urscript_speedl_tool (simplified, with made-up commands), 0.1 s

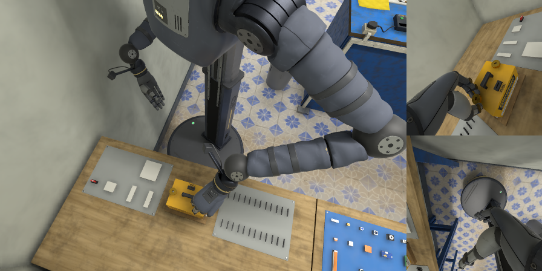R -200 776 526, 61 37 -70, -21 93 31, 96, tips 15 -12 123, 21 106 124, 4 106 125, -13 107 122, -28 104 102. L -5 742 118, 0 100 1, 77 0 64, 18, tips 16 -28 124, 24 -61 125, 6 -62 125, -10 -41 56, -22 -42 51. Base. Camera 847, -1 90 44, 100 1 0

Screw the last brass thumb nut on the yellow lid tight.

right: speedl(in_tool([0.000, 0.000, 0.000, 0.00, 0.00, 0.00]), a=5)
right: rq_move(0)
right: set_thumb([0.000, 0.000, 0.000])
right: set_index([0.000, 0.000, 0.000])
right: set_middle([0.000, 0.000, 0.000])
right: set_ring([0.000, 0.000, 0.000])
right: set_little([0.000, 0.000, 0.000])
left: speedl(in_tool([-0.008, -0.003, 0.003, -0.05, -0.06, -2.08]), a=5)
left: rq_move(194)
left: set_thumb([0.000, 0.012, 0.001])
left: set_index([0.001, -0.022, -0.001])
left: set_middle([0.000, -0.013, 0.000])
left: set_ring([0.000, 0.000, 0.000])
left: set_little([0.000, 0.000, 0.000])
set_base([0.000, 0.000, 0.00])
